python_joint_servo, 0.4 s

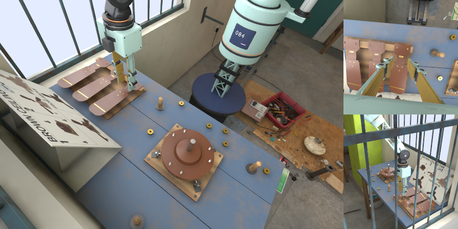R joints 15 54 90 0 36 -12, 863 -221 81, 0 0 -100, 6 100 0, 52. Torso joints 158. Camera 1219 199 610, -53 -27 -81, -59 80 12
arm.servo_j([0.260, 0.939, 1.577, 0.003, 0.629, -0.205])
arm.gripper.move(0.052)
torso.move(0.158)

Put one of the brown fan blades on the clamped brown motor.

arm.servo_j([0.260, 0.972, 1.574, 0.003, 0.598, -0.204])
